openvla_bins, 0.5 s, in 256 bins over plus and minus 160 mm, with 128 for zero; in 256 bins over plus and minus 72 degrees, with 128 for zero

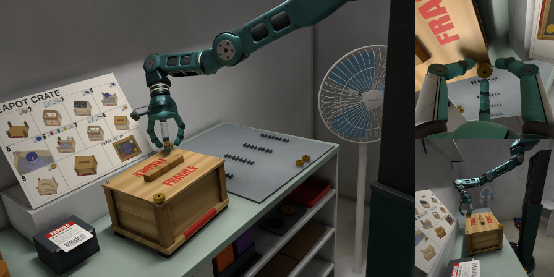R -125 18 1176, 11 92 38, -10 -37 93, 43, tips 0 -30 152, 25 15 152, -27 15 153. Base. Camera 619, -11 -92 -37

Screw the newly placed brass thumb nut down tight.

128 129 128 128 128 128 16 128 140 126 115 121 124 142 120 125 128 128 128
